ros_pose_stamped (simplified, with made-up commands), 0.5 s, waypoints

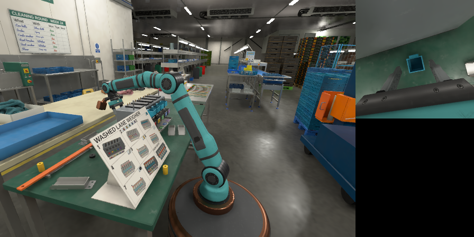R 605 565 94, -19 -29 -94, -84 54 0, 72. Base. Camera -708 437 531, 91 -23 -34, -24 -97 2
pose: {position: {x: 0.6054, y: 0.5649, z: 0.0944}, orientation: {x: 0.474, y: -0.863, z: 0.082, w: 0.154}}
gripper: {position: 0.0717}
base: {forward: 0.0000, left: 0.0000, turn_left: 0.000}

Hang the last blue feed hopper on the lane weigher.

pose: {position: {x: 0.6044, y: 0.5646, z: 0.0396}, orientation: {x: 0.473, y: -0.864, z: 0.081, w: 0.153}}
base: {forward: 0.0000, left: -0.0001, turn_left: 0.000}
